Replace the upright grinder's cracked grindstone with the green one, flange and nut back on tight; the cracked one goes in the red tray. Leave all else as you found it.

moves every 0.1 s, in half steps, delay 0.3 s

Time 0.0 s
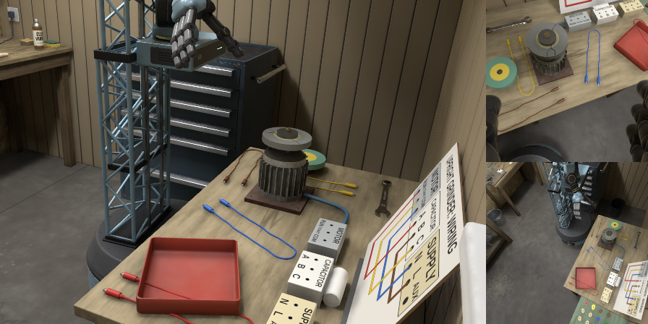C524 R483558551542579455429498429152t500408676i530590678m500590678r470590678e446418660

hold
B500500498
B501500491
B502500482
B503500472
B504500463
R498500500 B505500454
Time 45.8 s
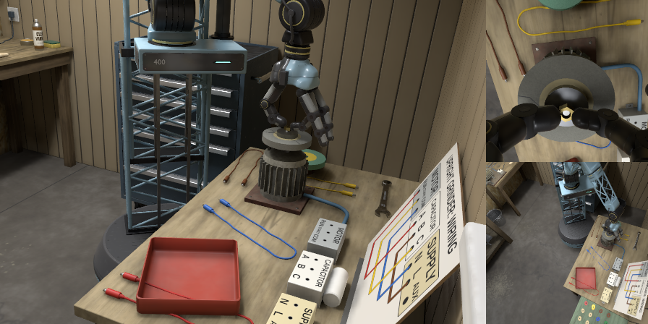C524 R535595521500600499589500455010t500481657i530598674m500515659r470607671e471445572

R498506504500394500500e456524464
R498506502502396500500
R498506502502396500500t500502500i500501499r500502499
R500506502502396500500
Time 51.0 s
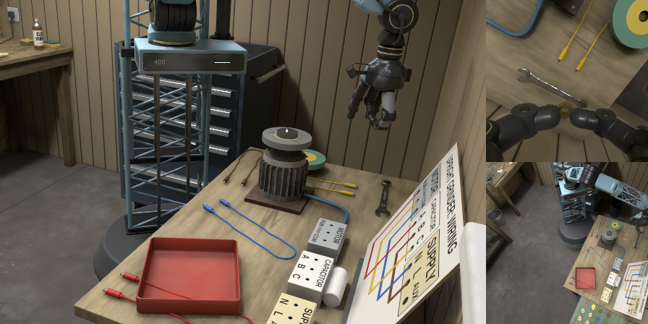C524 R593595531499600501494499600009t500481658i530598675m500513660r470598674e490476550

R506596502504540498500
R502600500504538498500
R498598498504538496500
R496590498504536498500
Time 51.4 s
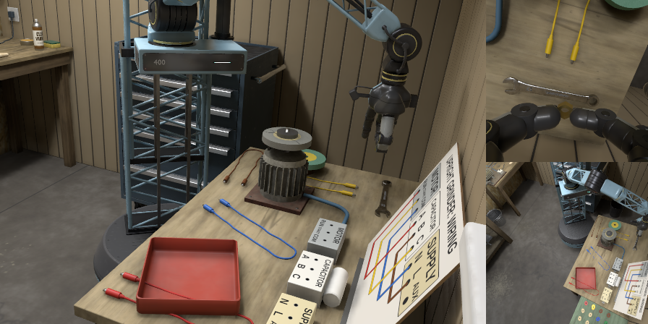C524 R598612532501600504523496597009t500481659i530597675m500513660r470597675e499484549

R496582500502532498500e516542488
R498566502502524498500
R498548500500516498500
R500532500500510498500
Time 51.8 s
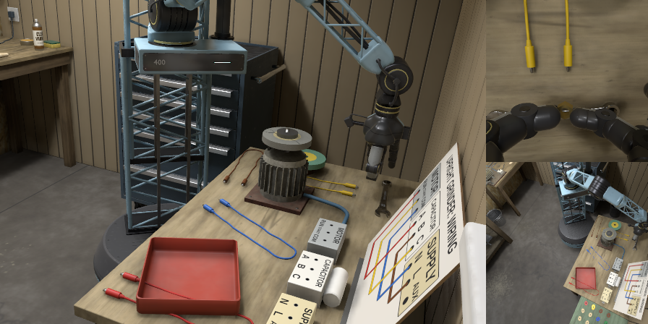C524 R599631532503600507547493588009t500481659i530597675m500513660r470597675e504494546

R500526500
R498520500t500502499m500497499
Rt500499500m500499500
Rm500500499
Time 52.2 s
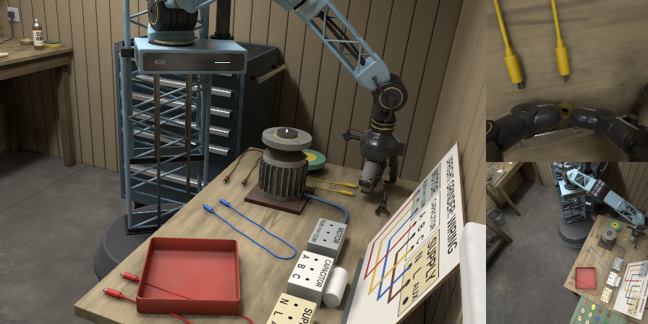C524 R599641532505600507557492582009t500481659i530597675m500513660r470598675e507499545

Rm500501499
Rt500498500
Rt500498500m500502500
Rt500494500i500501500m500505500r500501500
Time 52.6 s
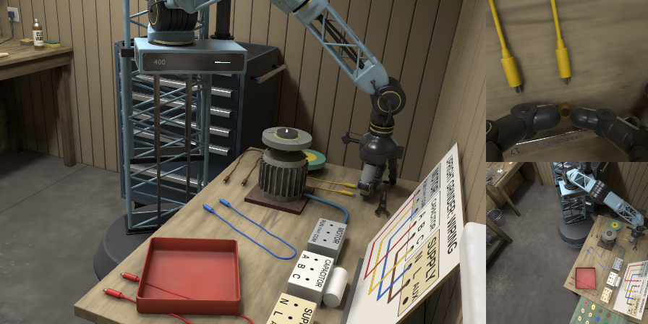C524 R598642532505600507557491582010t500480658i530598675m500514660r470599675e507501544

Rt500493500i500511494m500509501r500509495
Rt500495500i500520488r500521486
Rm500506501r500522485
Ri500517488m500503500r500518487
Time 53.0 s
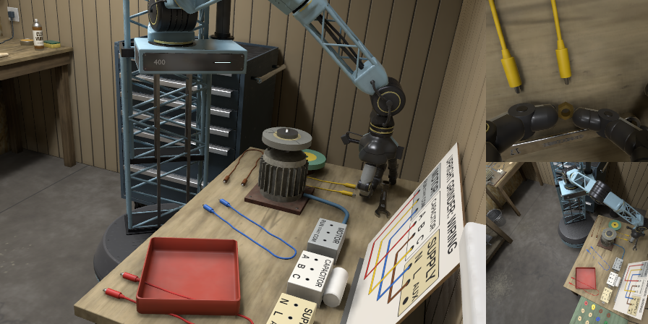C524 R598642532506600508557490582017t500477658i530599674m500517659r470600674e506501544

hold
hold
hold
Ri500501499
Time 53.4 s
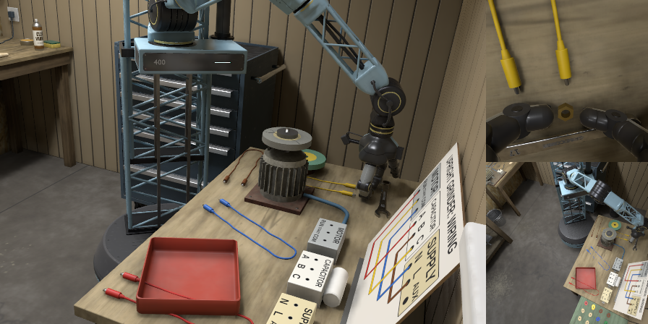C524 R598643532505600507557492582027t500473658i530620661m500524660r470623658e507501545

Ri500501499
hold
Rr500502498
R500498500
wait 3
R500476500500504500500t500499500m500502500
R500450500500510500500t500495500m500505500
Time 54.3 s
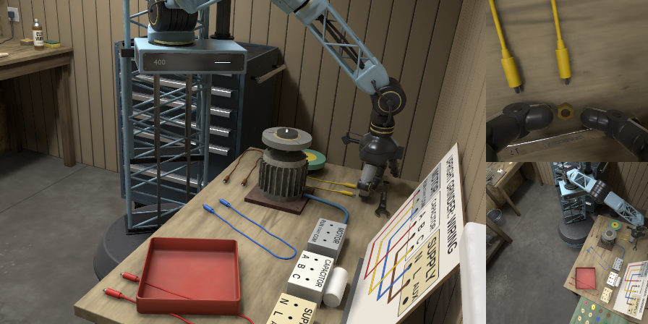C524 R598642532505600507557492582028t500473658i530625657m500525660r470623659e507501545

R500424500500520502500t500492500m500508500
R498414500500532502500t500490502m500510502
R500406500500538502500
R500404500500540502500t500495502
R498406500500540504500m500502501
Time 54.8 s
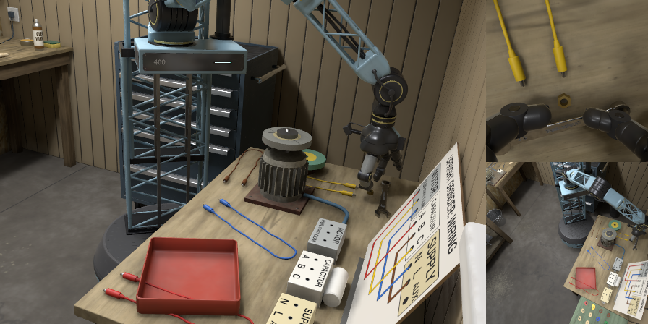C524 R598634532505600506562492578036t500470658i530625657m500529660r470623659e506494547

R496410500500540504500e484442530
R488414498500538504500
R480420496500538502500
R470430494502538502500
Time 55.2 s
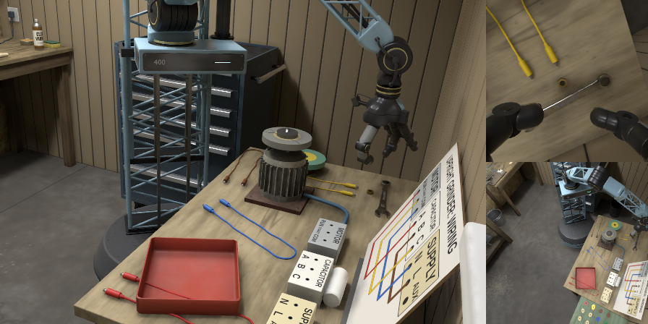C524 R598615532505600505581493558050t500462660i530625657m500536662r470623659e503480554

R460440494502540502500
R450454490500540504500
R446464490500538504500
R440474490500538504500
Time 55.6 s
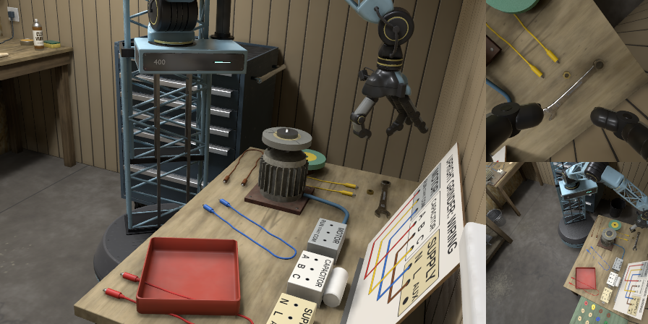C524 R595599532505600503594494534051t500462660i530625657m500536662r470623659e498468560

R432482487500540502500
R420490485500540502500
R412496483500538504500
R408500483500538504500
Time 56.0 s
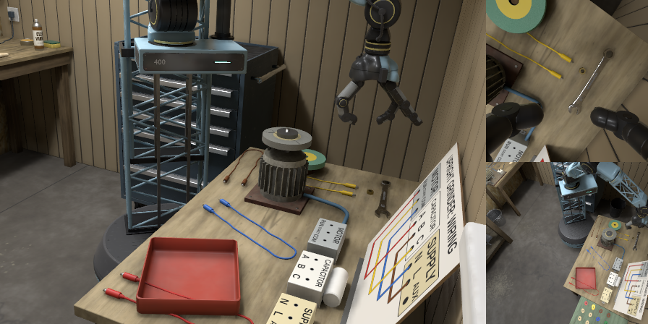C524 R584591530504600502600496507051t500462660i530625657m500536662r470623659e492459565

R408502483500538504500
R406502483500540502500
R408502483500538502500
R412502483500536504500
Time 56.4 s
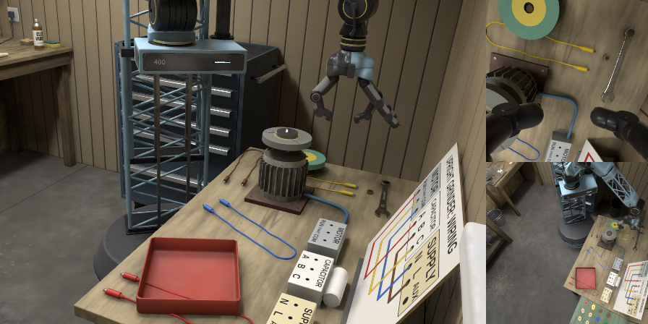C524 R567590527503600501598497479051t500462660i530625657m500536662r470623659e484451570

R424502487500532504500
R434500487500528502500
R442500490500524502500
R454500492500518502500e480492504
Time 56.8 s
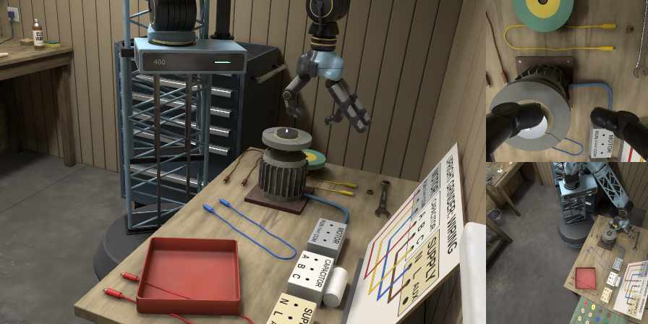C524 R549590524501600500589499454051t500462660i530625657m500536662r470623659e477445574

R468502496500512502500
R482502496500508502500
hold
hold
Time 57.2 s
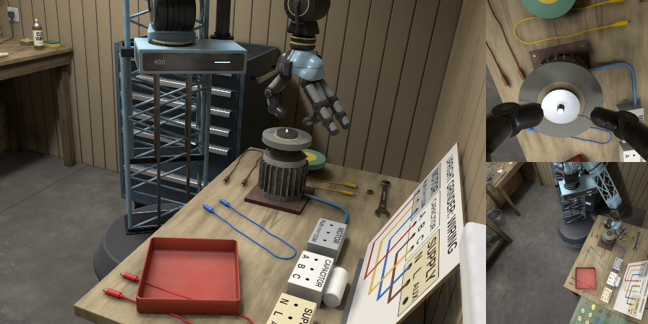C524 R537590522500600500579499439051t500462660i530625657m500536662r470623659e473442577

R500500500
hold
R500506500
R500522496
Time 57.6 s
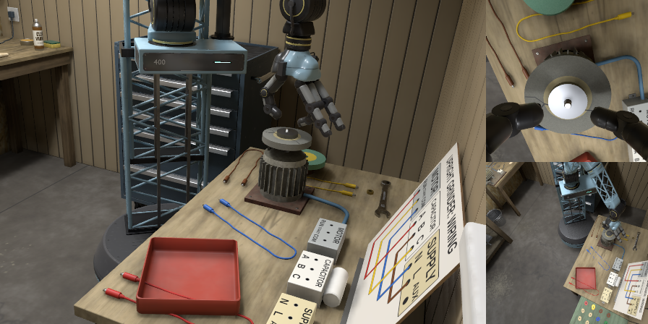C524 R535591521500600500577500436051t500462660i530625657m500536662r470623659e472442577

R498530496
R498530496
R500520498
R500518500
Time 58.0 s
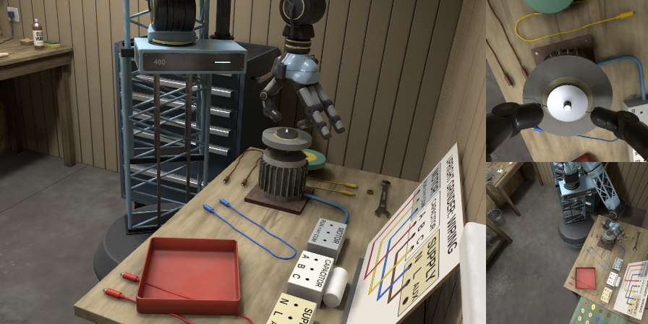C524 R534593521499600500577500436051t500462660i530625657m500536662r470623659e472443576

R500514500
hold
R500502500
Rt500502498m500498498r500502498
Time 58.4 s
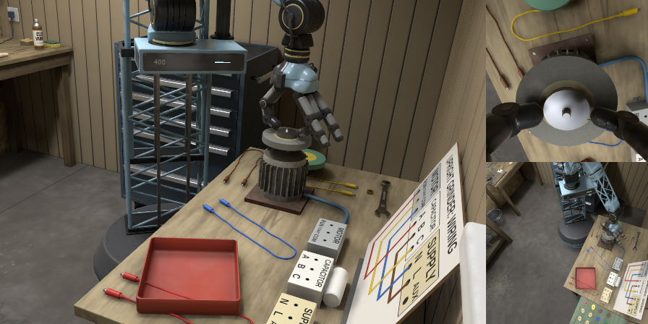C524 R534598521499600500577500436051t500462660i530625657m500536662r470623659e474445573

Rt500506498m500495498
Rt500509498m500491498
Rt500499500m500499500
Rt500501499i500497502m500496498r500501499
Ri500495504r500499500
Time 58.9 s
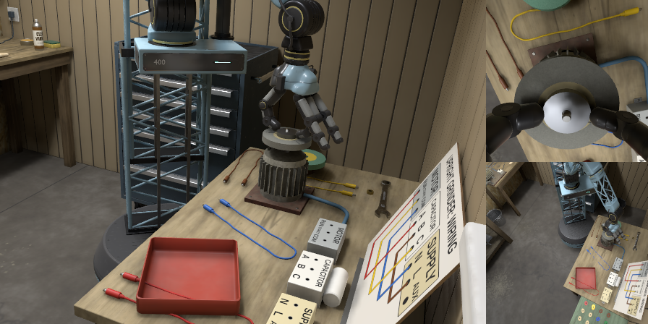C524 R534599521499600500577500436048t500463660i530625657m500535661r470622659e474445573

Ri500494505r500499501
Rt500503498i500495504m500495498r500499500
Ri500495504r500501499
R498498500
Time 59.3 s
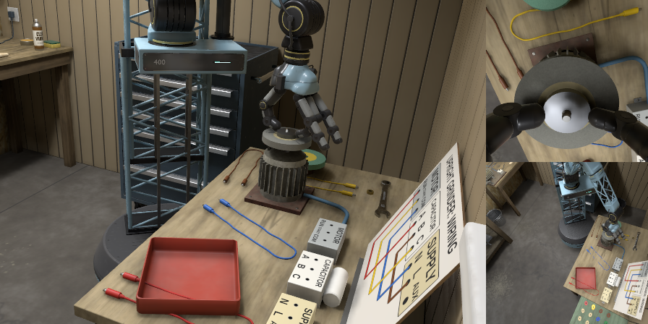C524 R535599521499600500577500436046t500464659i530622659m500533660r470620661e474445573

Rm500496499r500497503
R500498500t500504499m500495499
Rt500505499i500499501m500494499r500497502
R500498500i500498502m500493499r500501499
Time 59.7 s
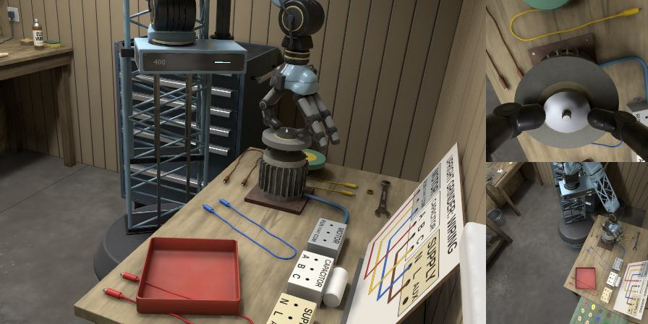C524 R534598521499600500577500436044t500465658i530616664m500532659r470619662e474445573

Rt500506498i500496502m500492498r500501499
R500496500t500507498i500496503m500491497r500497502
R500494500i500497502m500490497r500495503
R500486500t500508497i500497502m500489496r500495504
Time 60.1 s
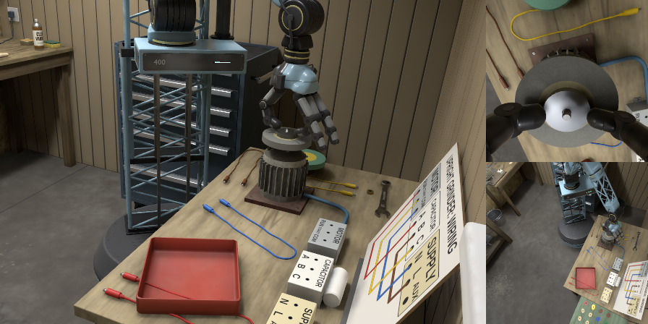C524 R534598521499600500577500436043t500465658i530615665m500532660r470616664e474445573

R500478500i500496503m500488496r500494504
R500470500t500508497i500496503m500487495r500494504
R500466500t500509497i500496502m500486495r500497502
R500466500i500498501m500485494r500496502
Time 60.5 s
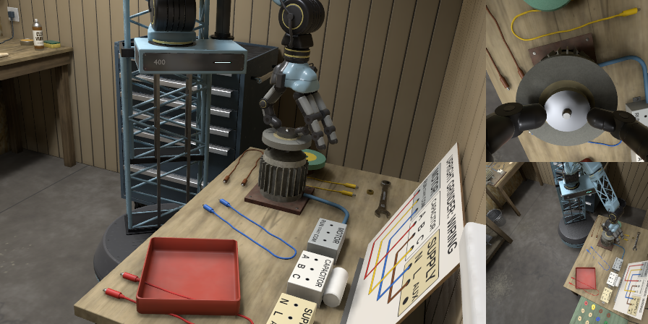C524 R534597521499600500577500436043t500466658i530611668m500532661r470613666e474445574

R500470500t500510496i500498501r500496502
Ri500496502m500484493
R500494500t500511496i500495503m500483493r500495503
hold
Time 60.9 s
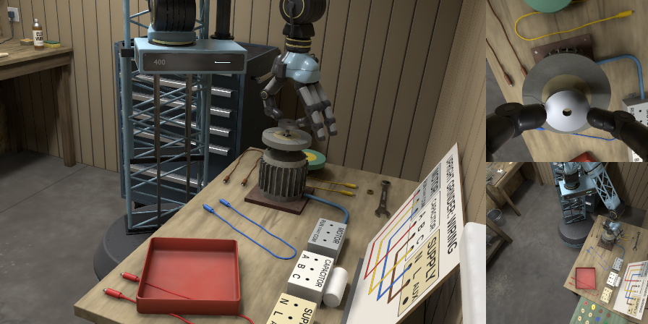C524 R535591521500600499577500436043t500466659i530606671m500532661r470608670e472442577

Rt500512495i500495502m500482492r500495503
Ri500496502m500481492r500496502
R494498500500502500500i500496502m500480491
R482498500500508500500i500497502r500497501
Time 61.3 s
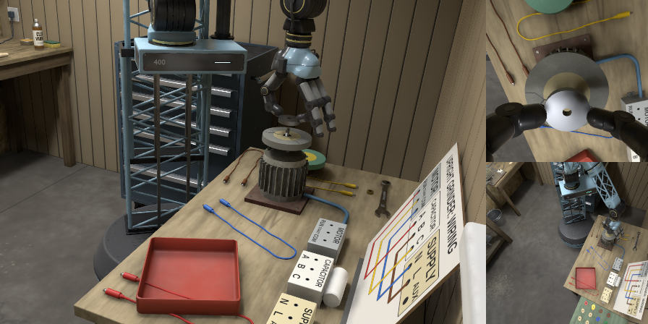C524 R534589521499600500577500436043t500466659i530602673m500532661r470602673e471441578

R464496498500518500500i500497501r500497501
R446496498500526498500
R434496497500534498500
R426494499500536500500
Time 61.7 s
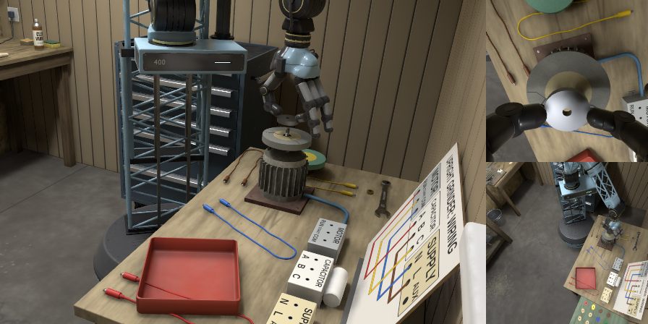C524 R533589521499600500576500434042t500466659i530597675m500532661r470598675e471441578

R424496497500538500500
R426500497500538500500
R428504497502540502500
R436510499502538502500
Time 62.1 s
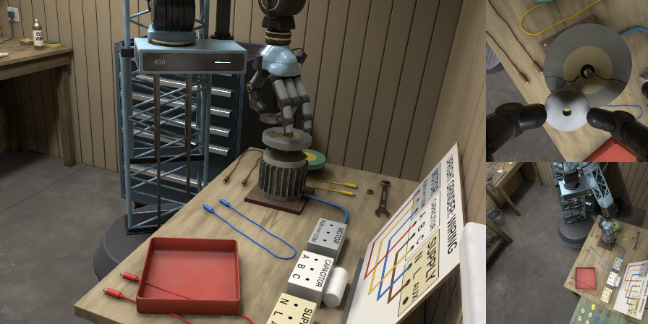C524 R521588520500600500560500420042t500466659i530595676m500532661r470596676e466437582

R442516498500538500500t500513494i500499501r500499501
R446524498500538500500
R452530500498540500500
R462536500498538502500
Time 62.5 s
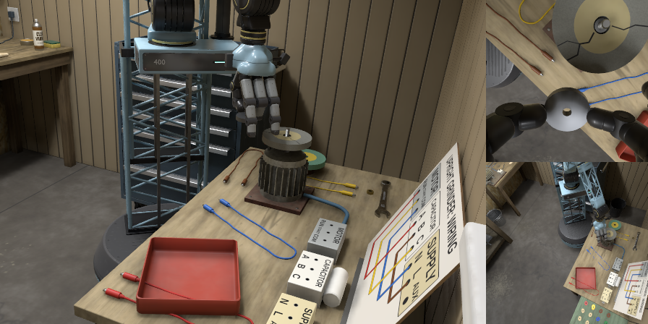C524 R507589520500600500536500407042t500466659i530595676m500532661r470596676e463435585

R470540500498538502500
R474544500498538502500
R480550500496538502500
R486554500496538502500
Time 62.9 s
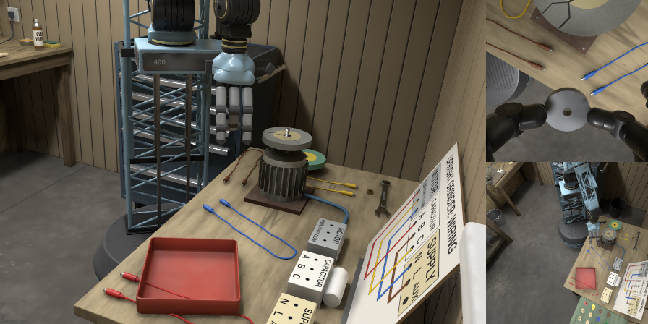C524 R497595520500600500509500400042t500466659i530594677m500532661r470595677e462435584

R490562500496538502500
R494568500496538502500
R498572502496538500500
R500574502496538500500
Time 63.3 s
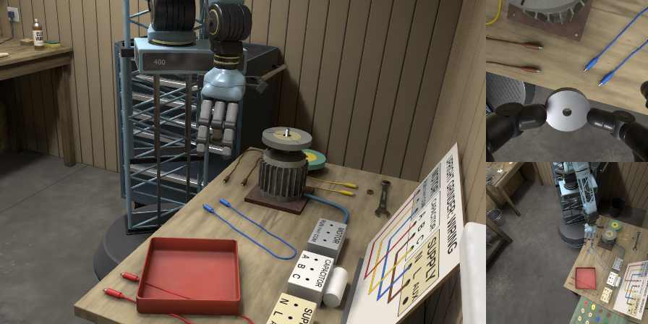C524 R493605520498600498482498402042t500466659i530594677m500532661r470595677e467439579

R500574500496538502500
R500570500494536502500
R502562500494534502500
R500552500496530500500
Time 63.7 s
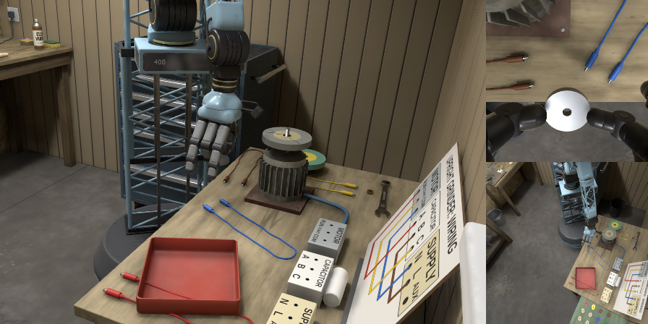C524 R492620520497600497456496410042t500466659i530594677m500532661r470595677e476447571

R500542500498522500500
R498534500498514500500
R500528502498508500500
R500524502
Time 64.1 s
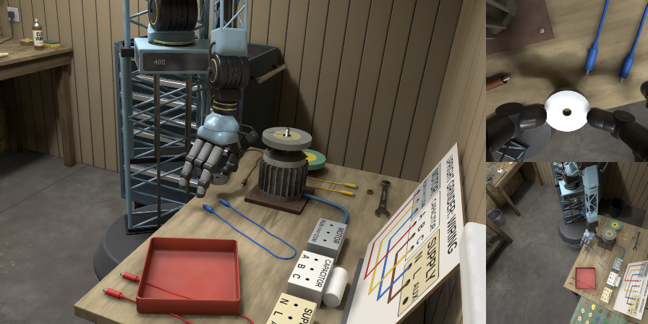C524 R492633520495600496435494424042t500466659i530594677m500532661r470595677e486456565

R500518502t500506497m500490496
Rt500499500m500499500
Rm500501500
Rt500499500
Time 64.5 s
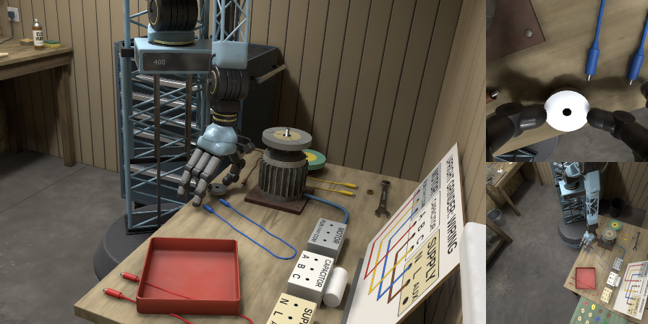C524 R492640520495600495430493429042t500466659i530594677m500532661r470595677e489461561

Rt500498500i500502499m500502500r500502499
Rt500495502i500516491m500505503r500516491
Rt500495503i500517491m500505504r500521488
Ri500517490r500520487
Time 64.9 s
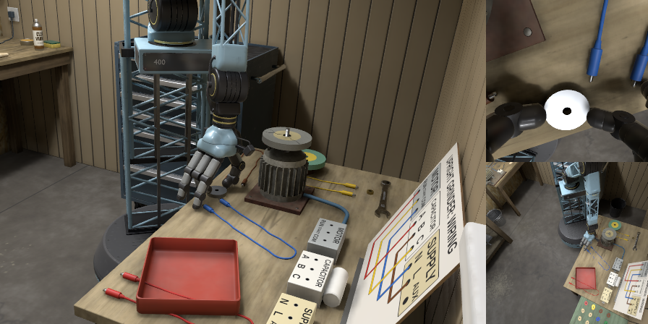C524 R492641520495600495430493429043t500465659i530594677m500532661r470595677e490462561

Ri500516489r500514490
Ri500513490r500510492
Ri500509492r500507494
Ri500504496
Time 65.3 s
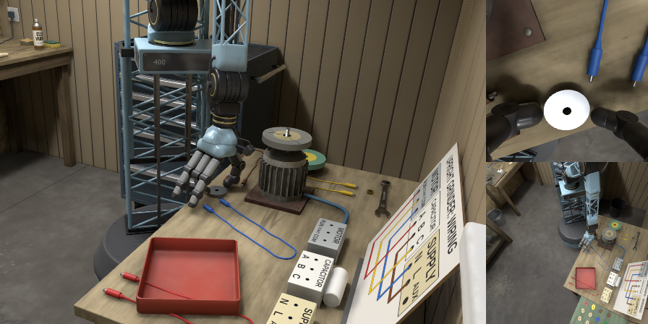C524 R492641520495600495430493429053t500461661i530611668m500537664r470614666e490462561

Ri500503497r500502498
R500498500i500503497
Ri500503497
Ri500503497
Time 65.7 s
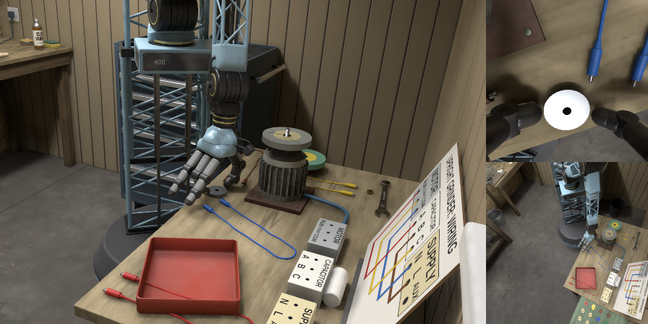C524 R492641520495600495430493429054t500460662i530620661m500538665r470623658e490462561

Rt500500501i500503497
Ri500503497
hold
R500494500i500503497
R500470500
R500440500e476454534
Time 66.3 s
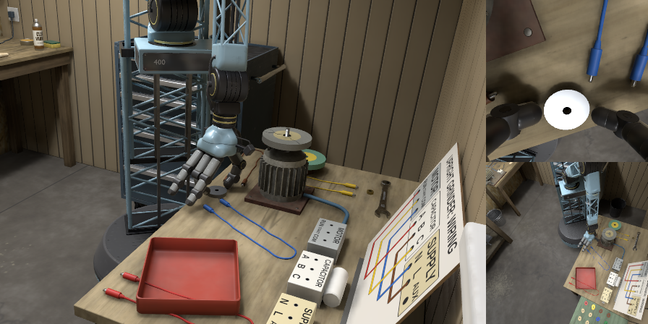C524 R492641520495600495430493429054t500460662i530618663m500538665r470624657e489462561

R500408500e462434552
R500390498502500498500e455426566
R500382498i500506495
R500382500504500498500t500499502m500502503
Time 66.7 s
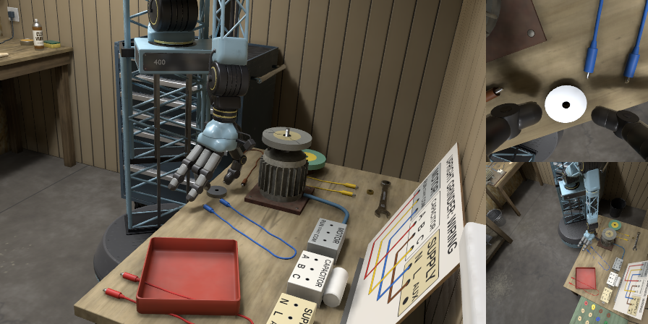C524 R492635520495600495430493429054t500460663i530616665m500538665r470624657e488458564

R508384500t500496506m500505508
R522386500504500498500t500493511i500505496m500508512
R548398502t500491511i500505496m500510510
R572414503504498498500t500490507i500505496m500510506
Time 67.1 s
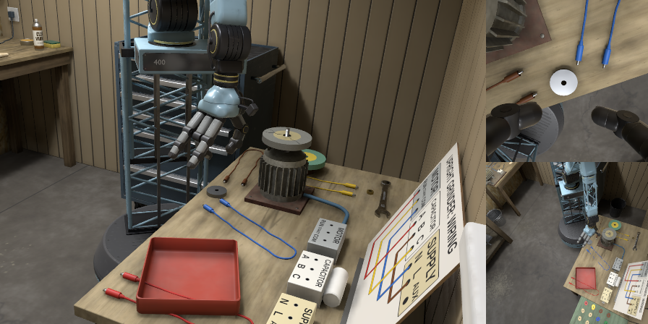C524 R492612520496600495430494429055t500460663i530617663m500538665r470624657e479443579

R594440503506498498500t500490503i500504496m500510502
R608464503t500489501m500510501
R608486503t500488500m500511500
R600498503502500498500t500489500m500510500
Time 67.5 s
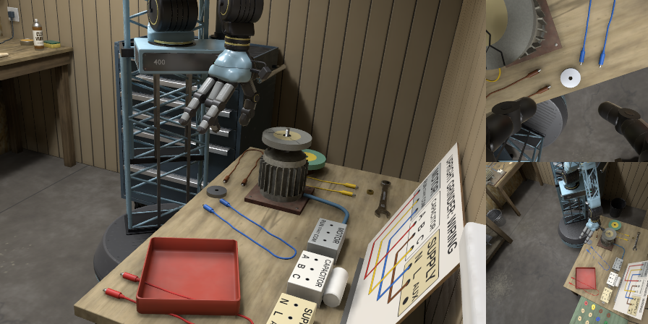C524 R500591520498600497430496428077t500450675i530622660m500550678r470624657e475434592

R584504503
R570504503
R558504502502498498500
R544502500
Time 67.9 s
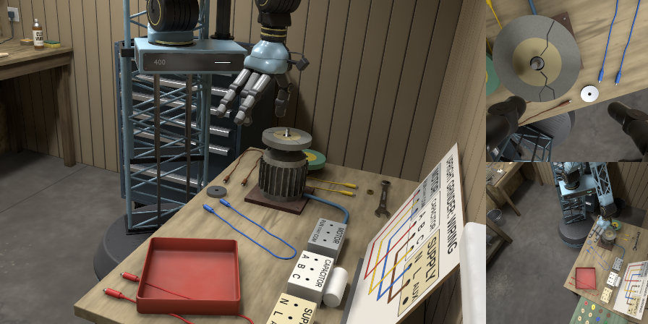C524 R521587521498600499431498428102t500437676i530624657m500562678r470624657e483436593

R522502500
R508500502
R500498502
hold
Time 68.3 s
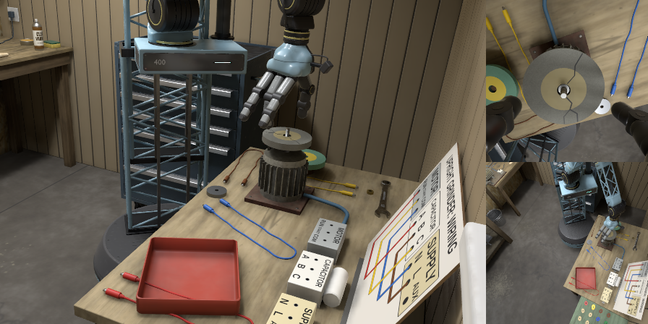C524 R534587521499600500431500428109t500433676i530624657m500565678r470624657e488439592

hold
hold
hold
Rt500496501i500496504m500504501r500496504
